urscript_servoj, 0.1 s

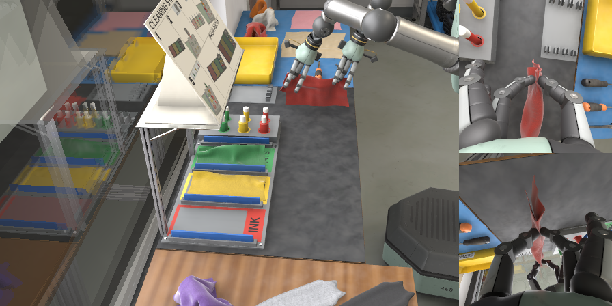R joints 126 9 -111 110 -57 4 96, 518 65 141, 37 19 -91, -16 98 13, 0, tips 0 -3 143, 23 85 142, 0 14 147, -23 88 141. L joints 117 20 -113 88 -66 0 -100, 694 102 151, 48 -1 -88, 18 -98 11, 1, tips 0 12 144, 23 -86 141, 0 -7 145, -23 -87 141. Torso joints 605. Base. Camera 302 1888 1097, 29 -76 -58, -95 -31 -7
servoj([2.2059, 0.1498, -1.9315, 1.9233, -1.0019, 0.0785, 1.6682]) # right
rq_move(255) # right
set_thumb([0.000, -0.003, 0.143]) # right
set_index([0.023, 0.085, 0.142]) # right
set_middle([0.000, 0.014, 0.147]) # right
set_ring([-0.023, 0.088, 0.141]) # right
servoj([2.0493, 0.3565, -1.9742, 1.5298, -1.1484, -0.0071, -1.7534]) # left
rq_move(252) # left
set_thumb([0.000, 0.012, 0.144]) # left
set_index([0.023, -0.086, 0.141]) # left
set_middle([0.000, -0.007, 0.145]) # left
set_ring([-0.023, -0.087, 0.141]) # left
set_torso([0.605])
set_base([0.000, 0.000, 0.0000])

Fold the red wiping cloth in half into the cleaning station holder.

servoj([2.2066, 0.1954, -1.9337, 1.9691, -0.9904, 0.0350, 1.6768]) # right
set_thumb([0.000, -0.001, 0.143]) # right
set_middle([0.000, 0.006, 0.144]) # right
set_ring([-0.023, 0.092, 0.137]) # right
servoj([2.0496, 0.3523, -1.9677, 1.5612, -1.1351, -0.0629, -1.7098]) # left
rq_move(255) # left
set_thumb([0.000, 0.010, 0.143]) # left
set_index([0.023, -0.085, 0.141]) # left
set_middle([0.000, -0.005, 0.144]) # left
set_ring([-0.023, -0.086, 0.140]) # left
set_base([0.000, 0.000, -0.0002])
